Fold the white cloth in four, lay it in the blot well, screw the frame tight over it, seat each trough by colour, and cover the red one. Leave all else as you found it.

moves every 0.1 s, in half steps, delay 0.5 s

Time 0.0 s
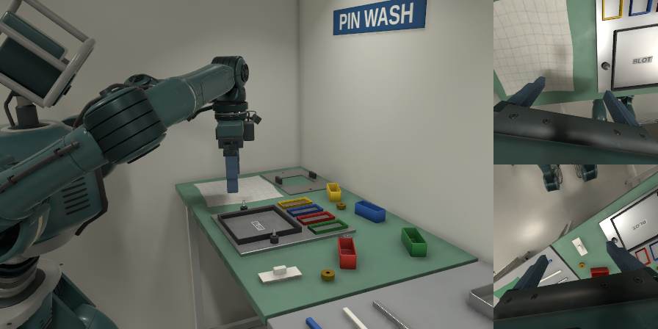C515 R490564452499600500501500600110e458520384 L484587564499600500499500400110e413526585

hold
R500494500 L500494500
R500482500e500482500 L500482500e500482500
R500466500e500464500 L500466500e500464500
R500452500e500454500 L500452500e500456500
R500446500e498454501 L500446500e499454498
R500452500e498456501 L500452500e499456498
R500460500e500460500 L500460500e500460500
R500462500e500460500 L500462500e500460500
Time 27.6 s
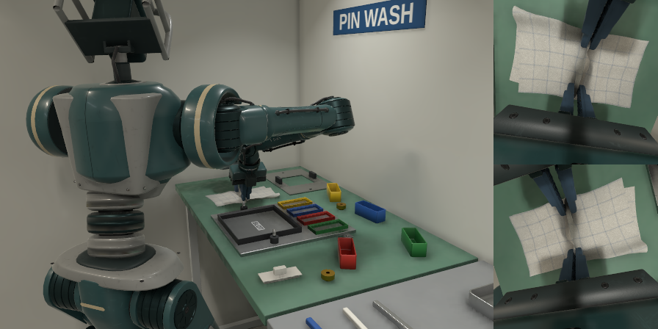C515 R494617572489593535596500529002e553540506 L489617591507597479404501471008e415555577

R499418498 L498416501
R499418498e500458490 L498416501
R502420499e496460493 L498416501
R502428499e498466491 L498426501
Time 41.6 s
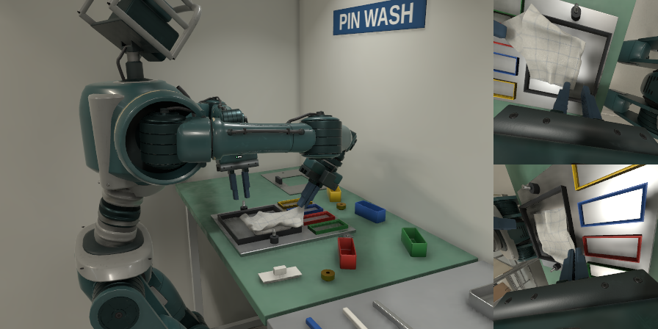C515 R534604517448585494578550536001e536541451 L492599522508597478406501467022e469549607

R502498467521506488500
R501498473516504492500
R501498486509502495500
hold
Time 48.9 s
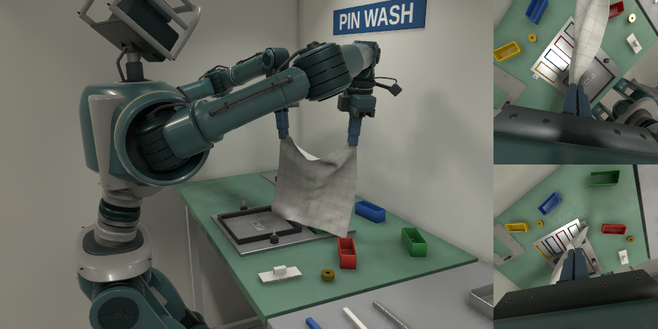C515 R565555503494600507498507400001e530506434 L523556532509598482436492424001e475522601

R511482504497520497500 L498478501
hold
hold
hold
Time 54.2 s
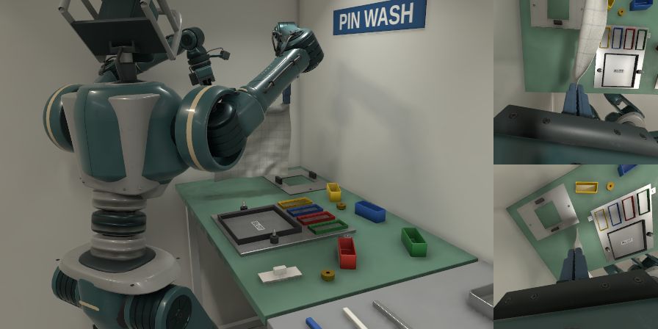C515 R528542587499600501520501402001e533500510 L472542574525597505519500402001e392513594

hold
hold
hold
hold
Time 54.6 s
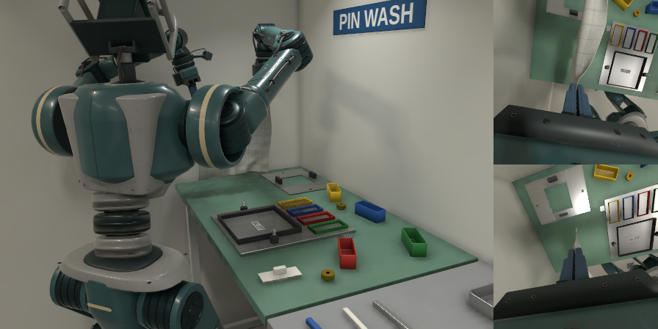C515 R513542597499600501533501406001e528500524 L460542577524597508532500405001e376513584

hold
hold
hold
hold
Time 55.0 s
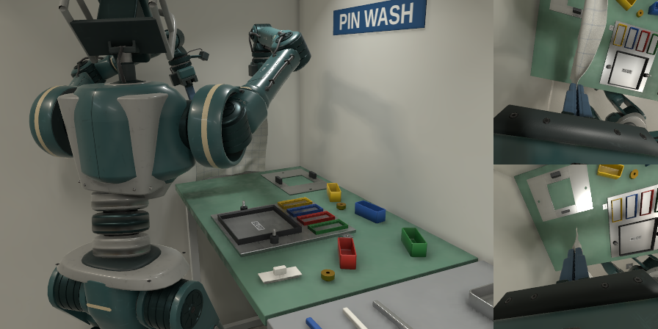C515 R512542598499600501534501406001e528500525 L459542577524597508533500406001e375513583

hold
hold
hold
R504520507500500497500 L497520505498500504500
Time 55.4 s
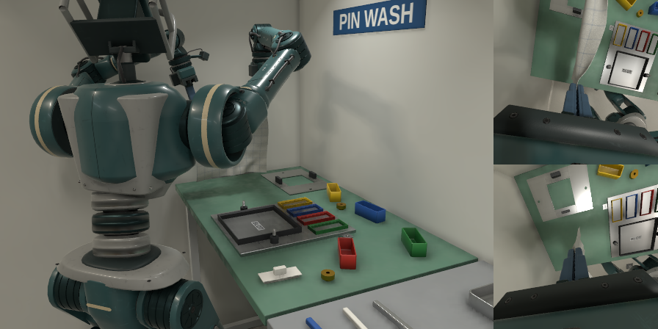C515 R512542598499600501534501406001e528500525 L459542577524597508533500406001e375513583

R508540516501500492500 L493542511496500508500
R511552520501500492500 L491554515498498510500
R511552517502498490500 L493554511499498511500
R514548501505500493500 L499548496502498509500
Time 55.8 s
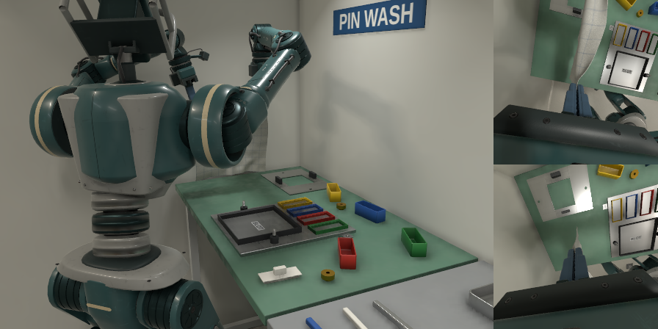C515 R512542598499600501534501406001e528500525 L459542577524597508533500406001e375513583

R517544486509500498500 L503544482506500508500
R518540475511500501500 L507540471509500508500
R517536468511500501500 L509536467508498506500
R516534466508500501500 L509534464507498505500
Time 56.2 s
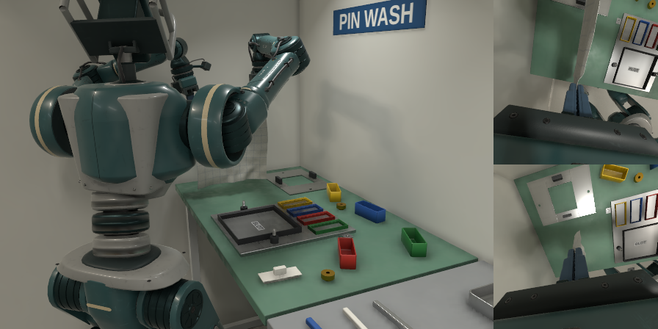C515 R514552602504600501535500406001e528504527 L457552580518598507534500406001e375518585

R516536466507500502500 L511536463505500503500
R518538462 L512540461504500502500e526502500
R520540458 L513542459
R520540458 L513540456
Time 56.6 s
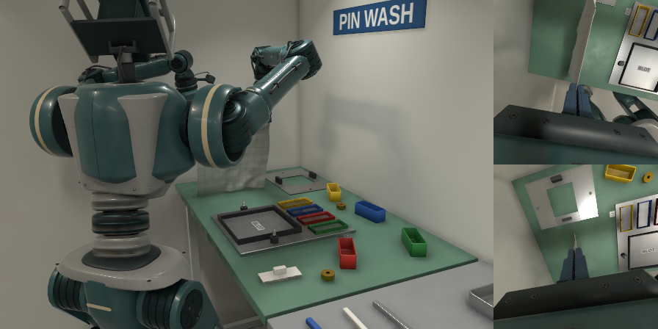C515 R516561597504600508535506406001e537506520 L459561575514598513534507406001e379519585

R518540459 L513540456
R518540459 L514540457
R520540458e525508464 L514542457
R520542458 L513542456
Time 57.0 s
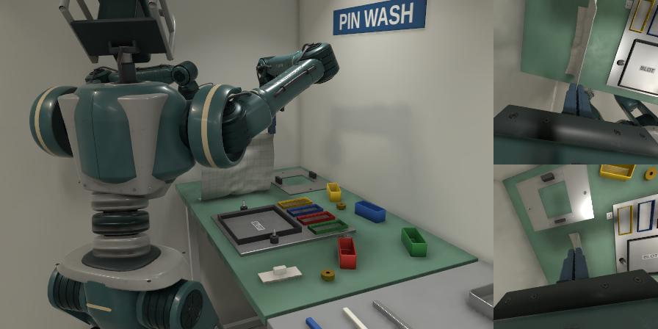C515 R519568590503599511535509407001e544507514 L462568568513598516534511407001e383520586

R520540458 L513540456
R518540456 L514542457
R518540459 L514542457
R517538460 L513538459
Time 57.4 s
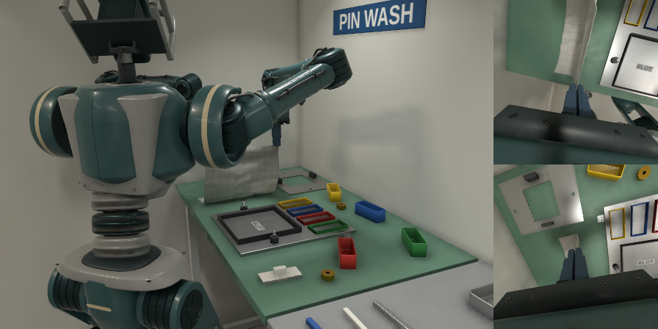C515 R523578580503599511535509407001e552511505 L465578558513598516534510407001e392524585

R513532466 L509532464
R509520480 L505520478
R506506495502500499500
R503500500
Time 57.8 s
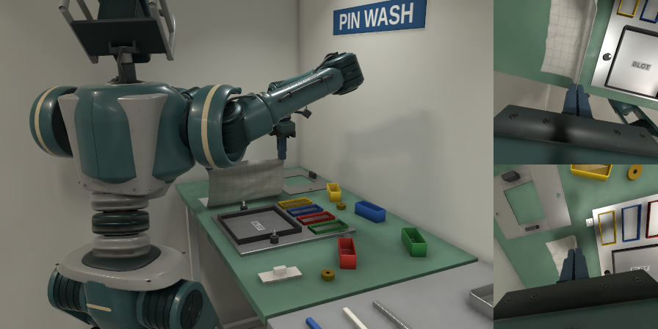C515 R526586570503599511535509407001e556515498 L469587549513598516534511407001e400528584

hold
R503498503 L496500501498500501500
R494500518495502497500 L488504517493500501500
R484504537488502492500 L481506537486500499500
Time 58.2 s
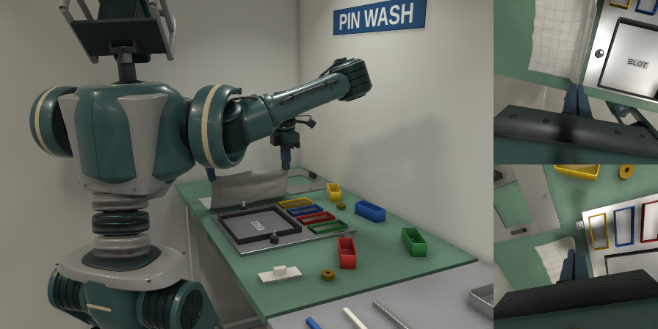C515 R528591566503599511535510407001e559517494 L471591544513598516534510407001e405530583

R477506548485500489500 L475508549482502497500
R474506550487500487500 L475510552479502497500
R477508550487502487500 L477510550479502497500
R478512549485502489500 L477514550481502495500e433518506
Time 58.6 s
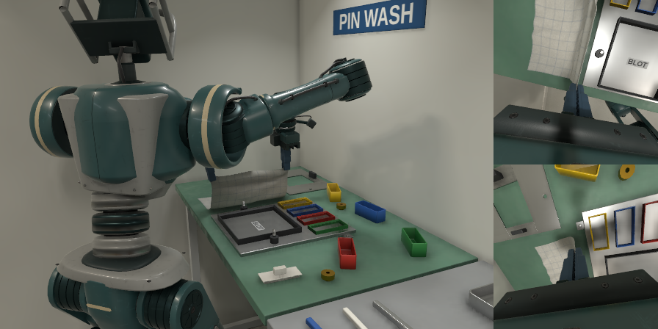C515 R527591567503599510534508406001e558517496 L470592545514598514534509406001e403531584

R480520548485500489500 L477520548483500496500
R482524544488500489500 L480524545483500496500
R485528541488500489500 L483528542483502496500
R486532540488500489500 L485532538483502496500
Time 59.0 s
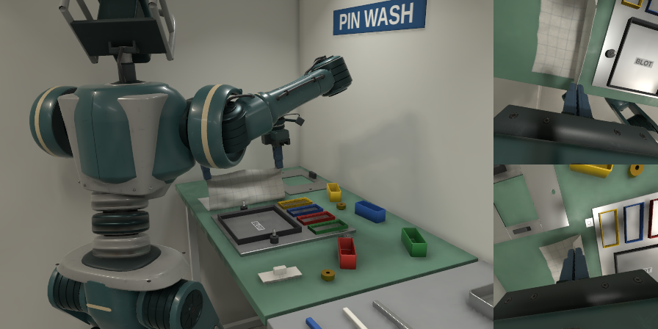C515 R522593577512599499534495406001e548515514 L465594556516599499533494406001e387537587

R488536536491500489500 L485536536485500494500
R490536535491500489500 L487536534485500494500
R492534528492500491500 L487534529486502496500
R492532522494500492500 L491532523489502496500
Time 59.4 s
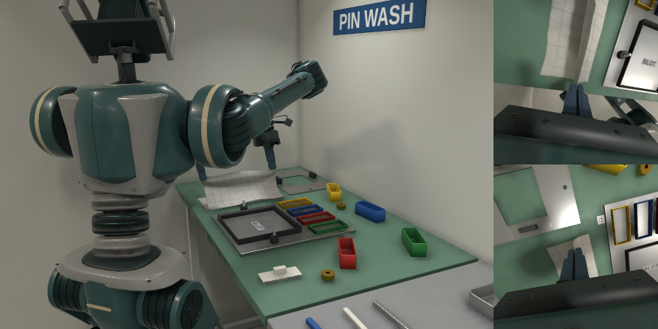C515 R517598587519597488533483407001e536520528 L461599566520597486531480407001e375542587

R495532519494500492500 L492532519490500498500
R497534518494500492500 L493534516490500498500
R496534517494500492500 L494534515492500496500
R496530514495500494516 L495532512493500498516
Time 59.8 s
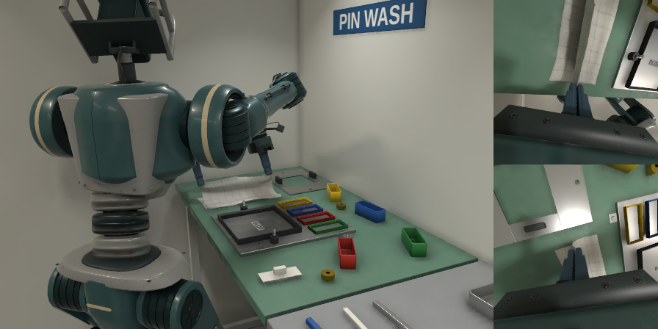C515 R515605594525595482531474409001e527526536 L458606572523594476530470409001e370547586

R499518508 L496520508494500499500
R500508503
hold
R498498501 L498498501
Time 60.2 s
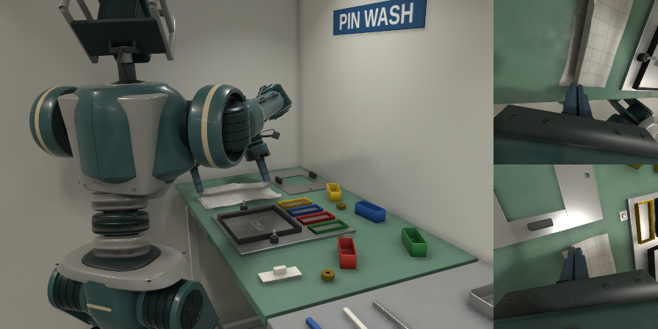C515 R513612597530593476529468410001e517534541 L457613577526592469528462412001e368552585

R496494511 L496494511
R492484519 L494486518
R491468515500498500500 L496468517502502499500
R494452505500494503532 L499452511503508497532e499472506
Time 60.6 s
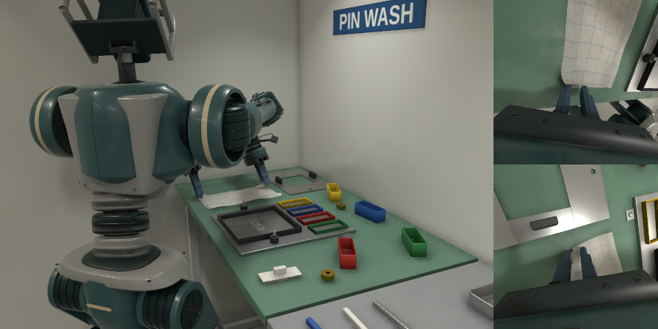C515 R513615599531592475529466410017e511539544 L456616578527590466528459413017e368555584

R499456486502482509500 L507454505507522496500
R500470469503470516500 L515466503515538493500
R500480453505458522500e591440456 L523474502518550490500
R499486442508448525500e598442440 L527480504521560488500
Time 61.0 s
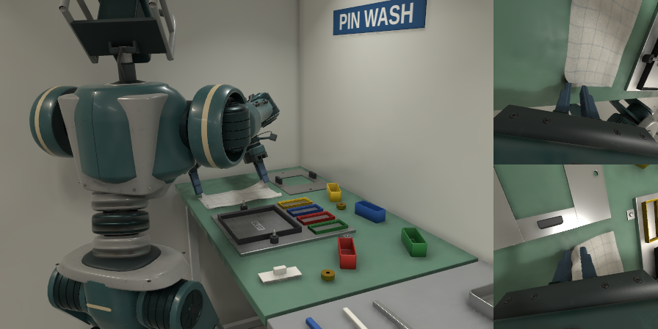C515 R512612602532592475529466411017e508539545 L455613581527590467527460413017e367554584

R498490434510440525500 L531486503521568488500
R492492434512436524500 L537492504521570488500
R485494437514434520500 L546496506521572488500
R477498444517434517500 L558500507520572489500
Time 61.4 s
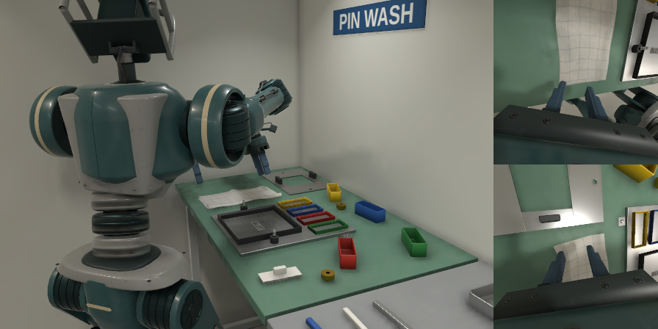C515 R512605598528594482546470416045e517530541 L457605582524592468507466406042e369550586

R469500450519434513500 L564506509518574490500e583490494
R460502455520434512500 L569510511518574490500
R454504460522434508500 L566508511516566492500
R450506461527436504500e525504461 L553506508512554493500
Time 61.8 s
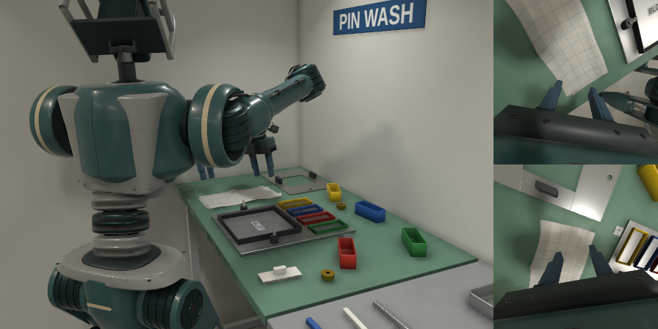C515 R510602582513599502586490450049e542520523 L466602583517595473451484415049e382548587

R452506464525442502500 L535504505507538496500
R461504472521452501500 L515502503
R475504482514468499500 L504500502502504499500
R488502492507486499500
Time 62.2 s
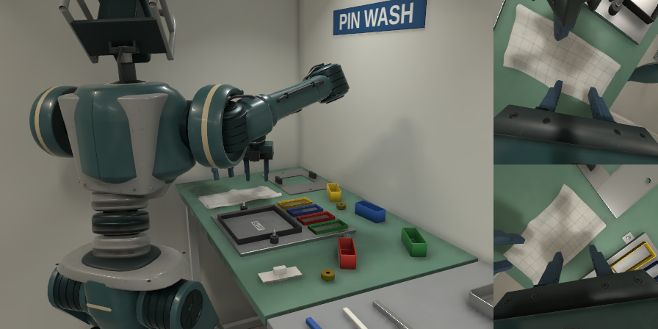C515 R502602572499598521600502498049e552521511 L481604585510597477413497451049e401547584

hold
hold
hold
hold
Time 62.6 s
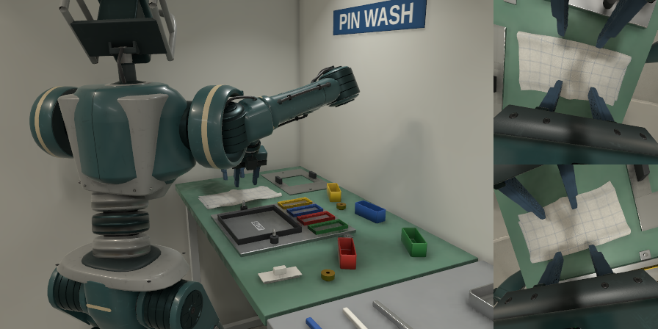C515 R494603566489593534594499533049e555522505 L485604586507598479406500467049e407547582

R506522501 L506522498
R511542501 L512544498
R514552501 L513552497
R508550501 L510548500
R503540500e498518510 L506540501
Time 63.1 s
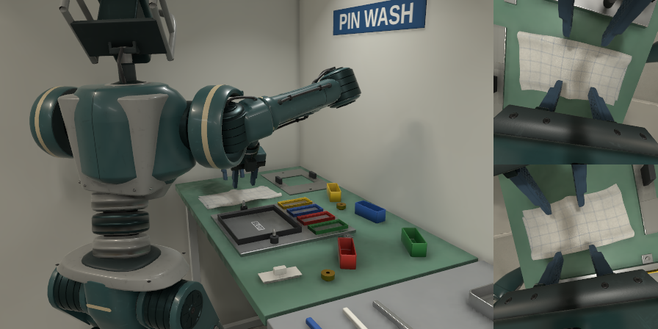C515 R493603566488593535594499535049e555522505 L485604586508598479406500467049e407547582

R500528500 L500530500e505508496
R501520502 L498520501
R500516500 L500516500
hold
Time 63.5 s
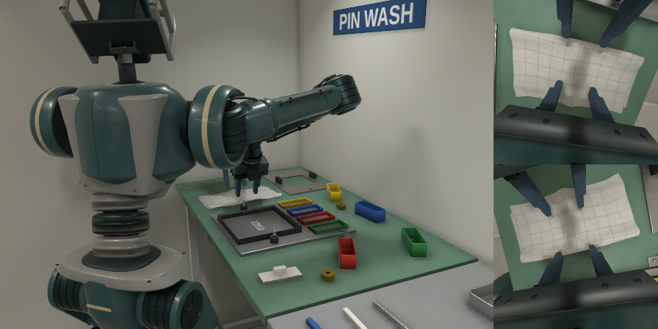C515 R496612566488593535594499534049e556527506 L487613585508597479406500467049e409551581

L500512500
hold
hold
R500508500
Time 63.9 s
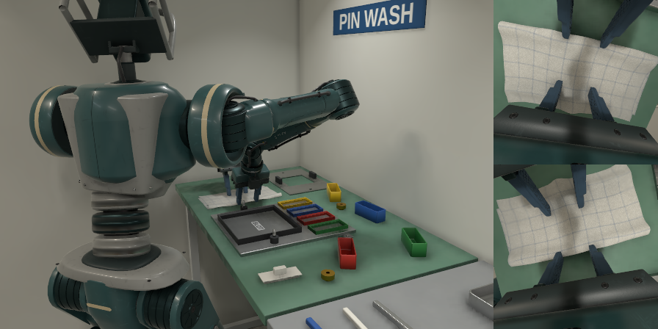C515 R496618566488593535594499535049e555530508 L488618585508598479406500467050e411553579

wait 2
R500510500497500500490 L500512500499500498490
R500510500497500500490 L500512500499500498490
R500508500499500498490 L500512500500498500490
R501508502500500500460 L500512500500498500490
L500512500500500500490
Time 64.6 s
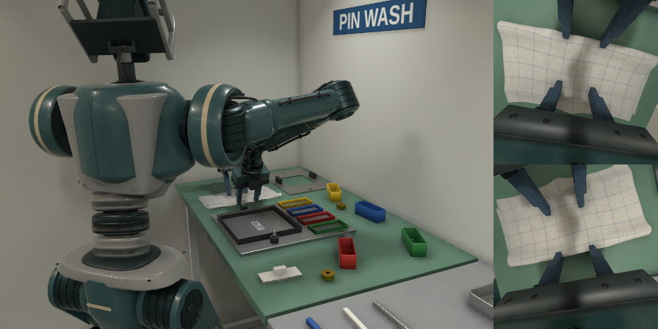C515 R496618566488593536594499535049e555530507 L488618585507598479406500467050e411553579

L500512500500500500490
L501512502500500500490
L498512501499500498490
R501508502 L498512501499500498491
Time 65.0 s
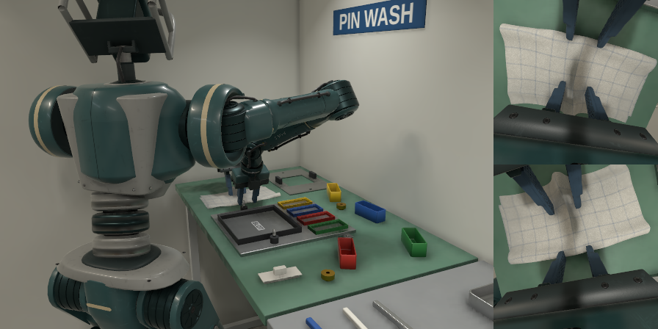C515 R495618566487593535594500535035e555530508 L488618585508598479406500466033e411554579

L498512501500500500494
L498512501500500500495
hold
L500512503498500501500
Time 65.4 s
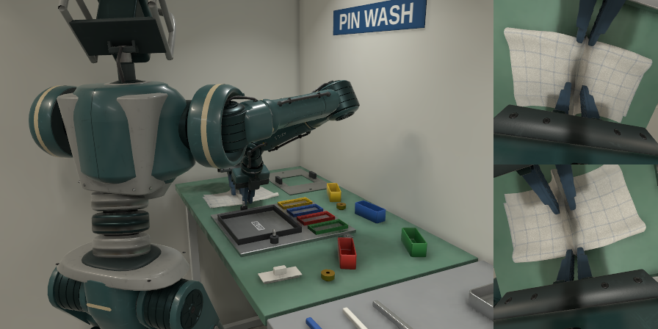C515 R496618566487593535594500535003e555530507 L488618585508598479406500466018e411554579

hold
hold
hold
R501494502 L498496501
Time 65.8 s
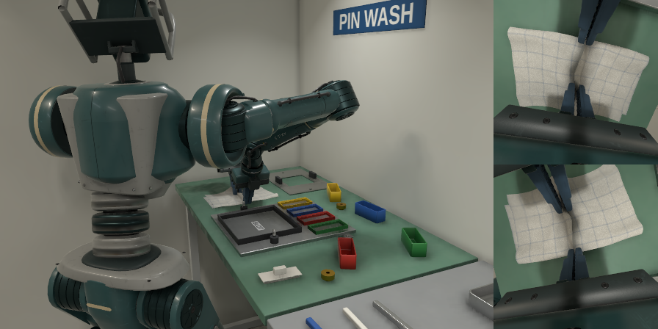C515 R495618566487593535594500535001e555530507 L488618585509597479406501466006e410554580

R501478502 L498480501
R500466500 L501466502
R499462498 L500460500502500499490
R500464500 L500462500
R500468500 L500468500
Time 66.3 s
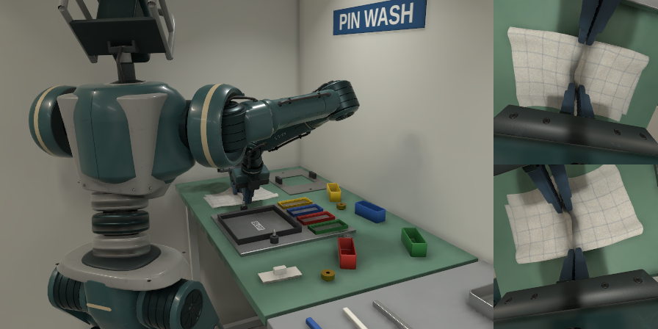C515 R496618566487593535594500535001e555530507 L488618585508597479406501467006e411554580

R500480500 L500480500
hold
hold
hold
